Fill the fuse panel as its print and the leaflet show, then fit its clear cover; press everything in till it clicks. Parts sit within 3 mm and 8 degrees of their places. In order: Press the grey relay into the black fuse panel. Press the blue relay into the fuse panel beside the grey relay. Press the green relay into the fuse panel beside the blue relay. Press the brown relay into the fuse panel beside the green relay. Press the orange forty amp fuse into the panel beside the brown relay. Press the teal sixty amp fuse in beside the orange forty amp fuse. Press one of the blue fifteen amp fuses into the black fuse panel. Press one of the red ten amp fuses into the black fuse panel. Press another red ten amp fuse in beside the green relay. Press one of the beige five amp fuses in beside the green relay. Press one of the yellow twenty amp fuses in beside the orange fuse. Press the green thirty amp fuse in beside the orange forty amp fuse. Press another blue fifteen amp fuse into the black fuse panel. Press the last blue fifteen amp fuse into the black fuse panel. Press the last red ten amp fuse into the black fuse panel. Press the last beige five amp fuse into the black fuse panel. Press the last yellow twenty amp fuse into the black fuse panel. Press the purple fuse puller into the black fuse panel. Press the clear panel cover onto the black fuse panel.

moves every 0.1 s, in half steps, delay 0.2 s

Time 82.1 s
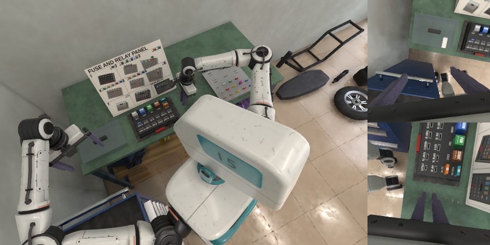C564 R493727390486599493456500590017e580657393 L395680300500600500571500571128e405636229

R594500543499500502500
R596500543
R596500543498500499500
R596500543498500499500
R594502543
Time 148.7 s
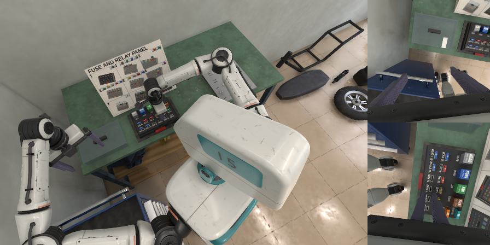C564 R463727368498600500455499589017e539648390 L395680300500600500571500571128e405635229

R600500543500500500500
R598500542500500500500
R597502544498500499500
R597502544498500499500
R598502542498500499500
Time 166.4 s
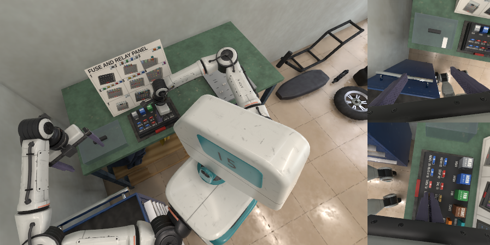C564 R454734365483598491455500589004e537652391 L395680300500600500571500571128e405635229

hold
hold
R504490499
R508468502
R528460512
R561474525
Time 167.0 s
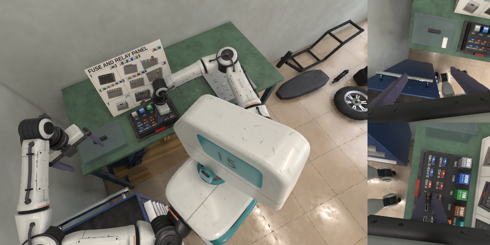C564 R455731365482598492455500589017e538650391 L395680300500600500571500571128e405635229

R589490537501500498500
R600496543501500496500
R602500543e602502508
R604500544499500496500
R606502544499500496500
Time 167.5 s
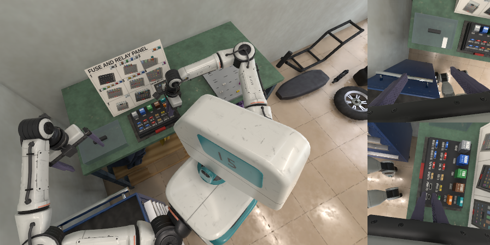C564 R474726373483598493455499590017e562649394 L395680300500600500571500571128e405635229

R606502544501500496500
R604502544502500494500
R604500544
R604500544501500496500
R606500544501500496500
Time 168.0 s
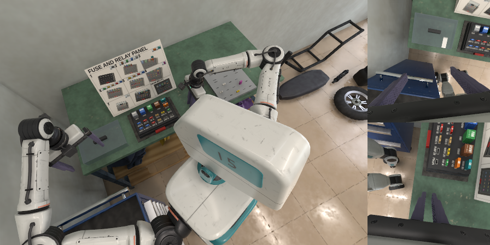C564 R503726385485599493456500590017e591656390 L395680300500600500571500571128e405635229

R605502546502500494500
R603502546
R603500546501500496500
R605500546501500496500
R605502546502500494500e546534451
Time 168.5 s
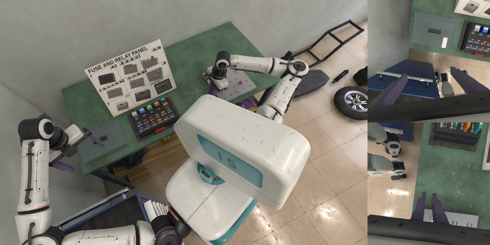C564 R531726397487599494456500590017e613666376 L395680300500600500571500571128e405635229

R603504546e541536454
R599512544501498496500e534530458
R594524541502500494500e525526464
R576534533e519516472
R549540523e512512481
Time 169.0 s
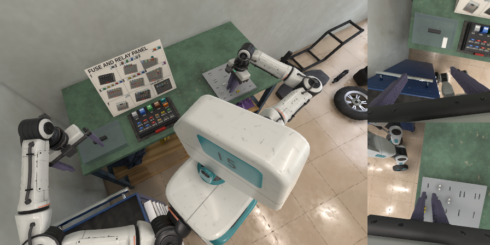C564 R559728408489599495455500589017e624675364 L395680300500600500571500571128e405635229

R528532512e508506488
R511514505
R502504501
hold
hold
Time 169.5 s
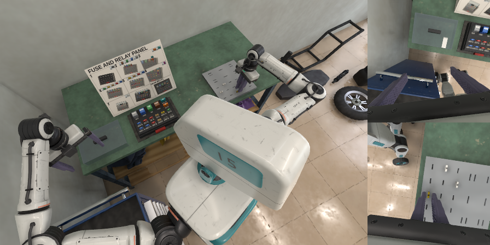C564 R569735412491599495456500590017e626676361 L395680300500600500571500571128e405635229

hold
R500516500
R500530500
R500526500
R500512500
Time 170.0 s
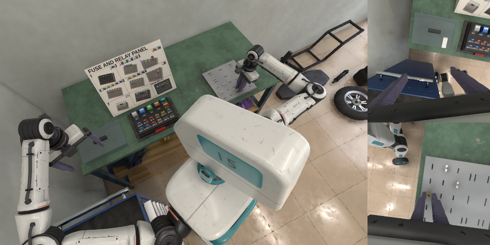C564 R569739412491599495456500590017e626676361 L395680300500600500571500571128e405635229

R500504500
R500502500
hold
R500500500500500500483
hold
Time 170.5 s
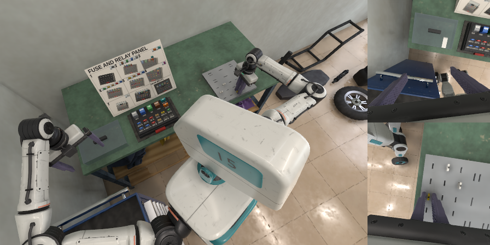C564 R569740412491599495456500590017e626676361 L395680300500600500571500571128e405635229

hold
hold
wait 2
R500496500
R498476499
R493456496
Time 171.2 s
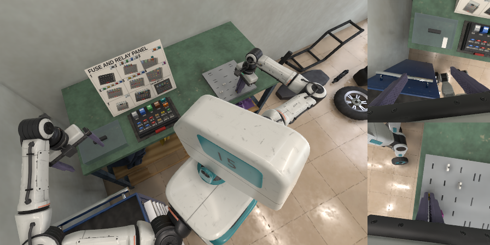C564 R569740412491599495456500590004e626676361 L395680300500600500571500571128e405635229

R465446485
R435450472
R418466467
R409484462
R405494461
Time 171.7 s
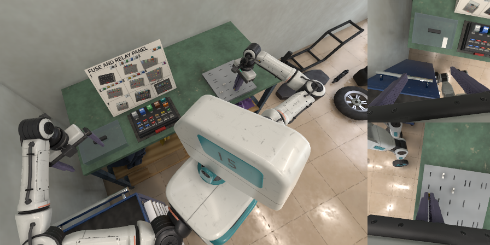C564 R559729408491600496456500590004e622672366 L395680300500600500571500571128e405635229

R406498459
R405500461
R405500461
R405500461e434460545
R405498461
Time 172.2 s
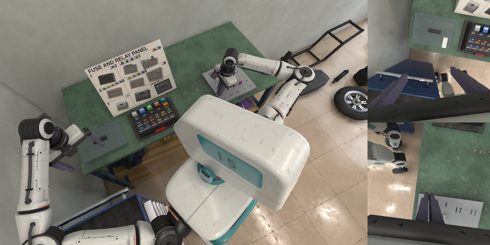C564 R533728398492600495456500590004e608664380 L395680300500600500571500571128e405635229

R407498462
R407500462
R405500461
R405500461
R405500461
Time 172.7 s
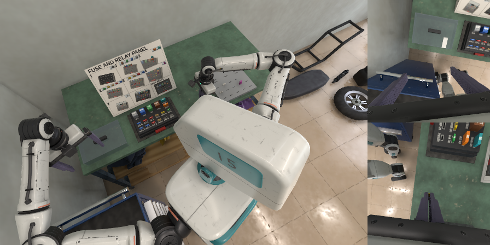C564 R505728386492600495456501590004e585654391 L395680300500600500571500571128e405635229

R405498461e403476510
R405498461e399478503
R407500462e402486498
R409502462e405488490
R412502465e410494486
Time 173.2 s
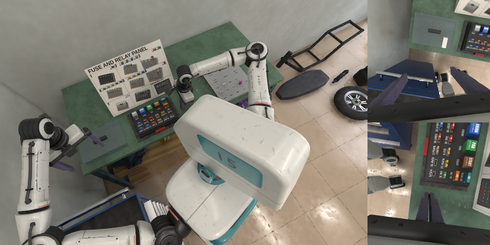C564 R479728376492600495456501590004e557648394 L395680300500600500571500571128e405635229

R427506472
R448512478
R472510488
hold
hold
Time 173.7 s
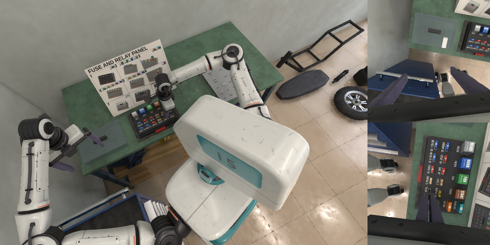C564 R462730369492600495456501590004e539649391 L395680300500600500571500571128e405635229

hold
R501508502
R501516502
R500520500502500501500
R500518500
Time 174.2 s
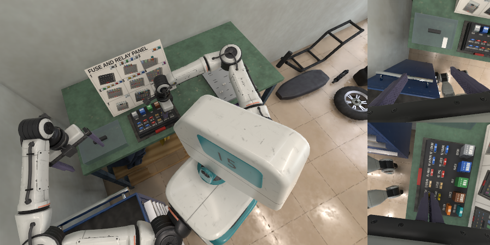C564 R462731369491599495456500590004e540649391 L395680300500600500571500571128e405635229

R499516502
R499520502
hold
hold
R501504502
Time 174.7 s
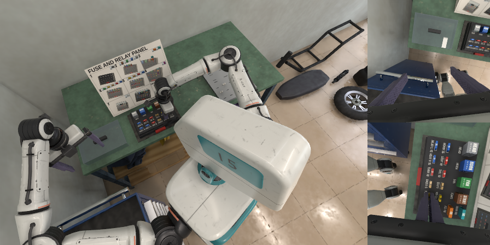C564 R462734369491599496455499590004e539651391 L395680299500600500571500571128e405635229

R501498502
R501496502
hold
hold
R499496502500500500514
R499496502500500500513
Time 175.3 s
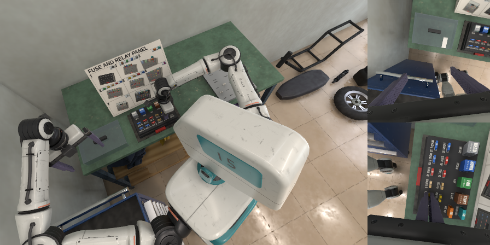C564 R462734369491599496455500590004e539651391 L395680300500600500571500571128e405635229

hold
hold
hold
hold
R504488501
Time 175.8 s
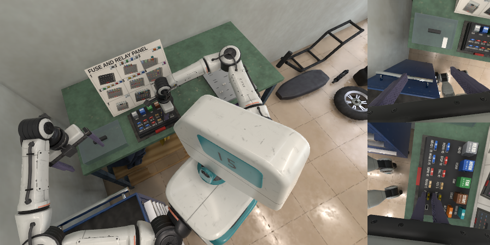C564 R462733369491599496455500590017e539650391 L395680300500600500571500571128e405635229

R508468502
R527462514
R560474530
R583488544501500498504
R588496547e593500511
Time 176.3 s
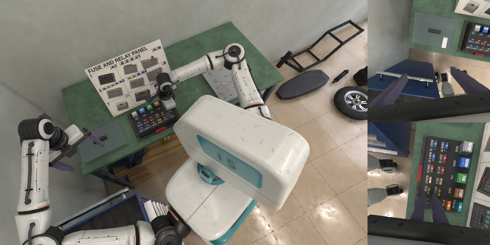C564 R469727372490599496456499590017e548648393 L395680300500600500571500571128e405635229

R589500545e596504506
R589500545e594514501
R589502545e595518495
R588502547e593516488
R588500547
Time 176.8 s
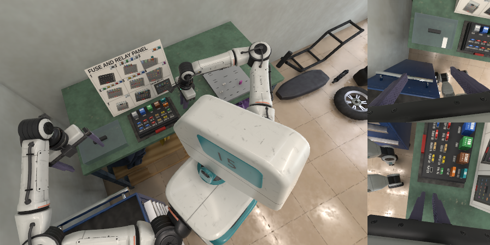C564 R495726386490599496455499590021e574651393 L395680300500600500571500571128e405635229

R589500545
R589500545
R588500547
R586500547
R586500547
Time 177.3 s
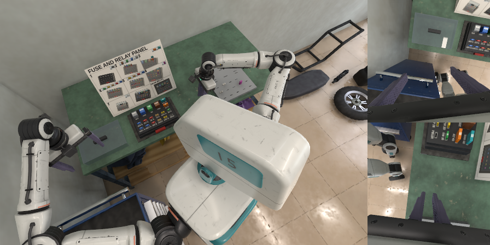C564 R520726399491599496455499590021e598658387 L395680300500600500571500571128e405635229

R588500547
R588500547500500500500
R588500547
R589502545
R588502547
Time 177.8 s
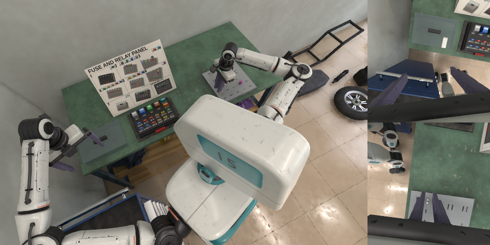C564 R542726410490599496455499589021e613666376 L395680300500600500571500571128e405635229

R588500547
R589502545e517520478
R587510545e516520480
R574518539501500498500e510514486
R556524529
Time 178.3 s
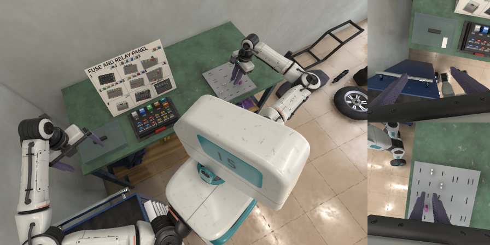C564 R568728423490599496455499590021e620672369 L395680300500600500571500571128e405635229

R534520519
R514510508
hold
hold
hold
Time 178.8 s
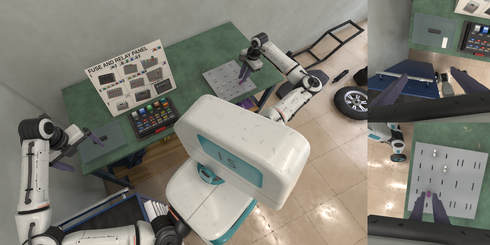C564 R574731427491599496455500589021e621673367 L395680300500600500571500571128e405635229

hold
R498524499
R498546499
R500540500
R502520501
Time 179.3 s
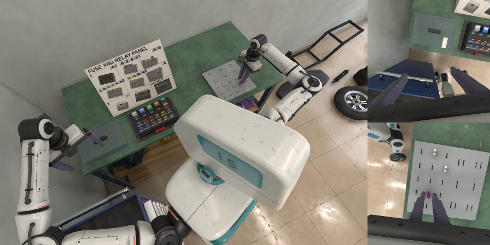C564 R574736427491600496455500589021e621672367 L395680300500600500571500571128e405635229

R500506500
R500502500
hold
R500500500500500500479
hold
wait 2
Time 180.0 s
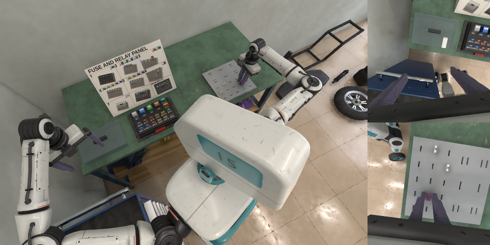C564 R574739427491600496455500589021e622672367 L395680300500600500571500571128e405635229

hold
hold
R500488500
R498464499
R482448490
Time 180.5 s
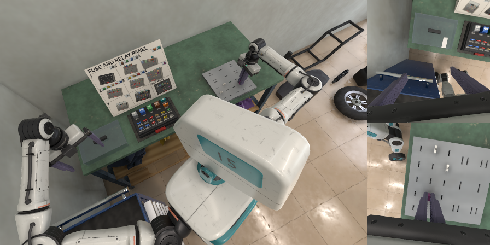C564 R574738427491600496455500589008e622672367 L395680300500600500571500571128e405635229

R455444476
R430454462
R415472456
R410488452
R406496451
